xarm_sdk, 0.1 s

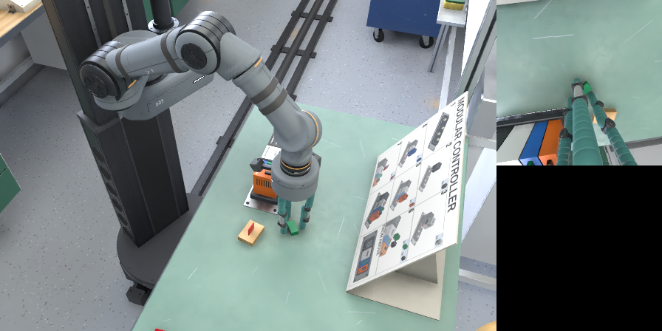R 570 18 17, 0 0 -100, 87 -49 0, 38. Camera 981 -504 934, -49 47 -74, 71 71 -3
arm.set_servo_cartesian([570.2, 17.8, 17.3, -179.9, 0.2, 60.7])
arm.set_gripper_position(253)

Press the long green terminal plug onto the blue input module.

arm.set_servo_cartesian([570.2, 17.7, 17.4, -179.9, 0.1, 60.7])
